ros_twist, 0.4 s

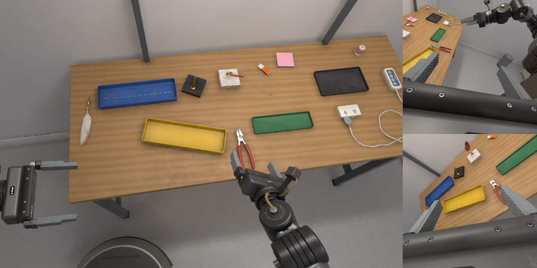R 401 -523 316, 83 5 -56, -19 -92 -35, 110. L 321 -84 417, 9 -95 -29, -98 -13 12, 110. Base. Camera 179 -332 1060, 38 -7 -92, -6 -100 5

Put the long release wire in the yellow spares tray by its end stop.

right_twist: {linear: {x: 0.000, y: 0.000, z: 0.000}, angular: {x: 0.00, y: 0.00, z: 0.00}}
right_gripper: {position: 0.110}
left_twist: {linear: {x: 0.000, y: 0.000, z: 0.000}, angular: {x: 0.00, y: 0.00, z: 0.00}}
left_gripper: {position: 0.110}
cmd_vel: {linear: {x: 0.063, y: -0.007}, angular: {z: -0.547}}
